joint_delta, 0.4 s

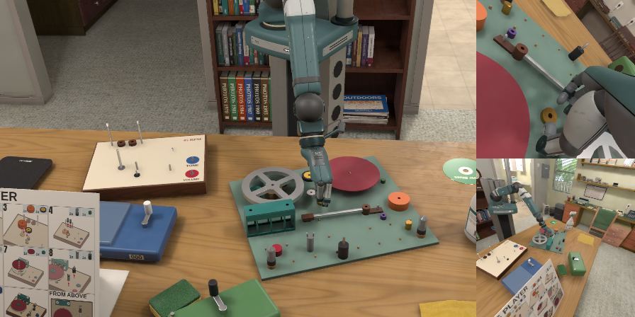R joints -44 60 83 1 0, 534 476 21, 0 0 -100, 72 70 0, 21, tips 17 22 106, 17 72 108, 6 44 74. Torso joints 624. Base. Camera 1478 1066 924, -61 -56 -57, -64 76 -6

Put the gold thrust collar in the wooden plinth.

R500521491487500500t500500500i500500500m500500500
